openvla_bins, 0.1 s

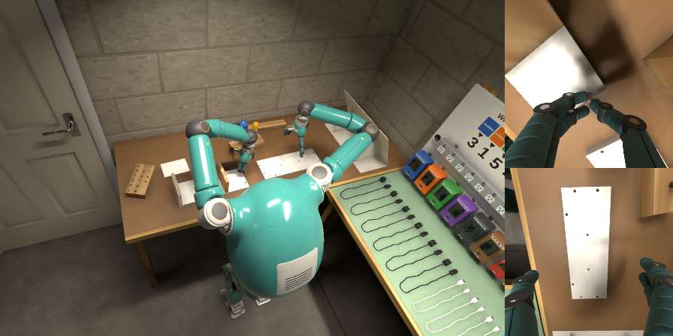R 214 -125 1523, -12 63 77, -40 -74 54, 126, tips 0 -81 142, 12 80 143, -12 80 143. L -52 5 1537, -17 64 75, 24 -71 66, 0, tips 0 9 146, 12 -9 147, -12 -6 146. Base. Camera 1234, 12 -63 -77

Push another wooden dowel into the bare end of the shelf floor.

128 128 128 128 128 128 255 128 128 128 128 128 128 128 128 128 128 128 128 128 128 128 0 128 128 128 128 128 128 128 128 128 128 128 128
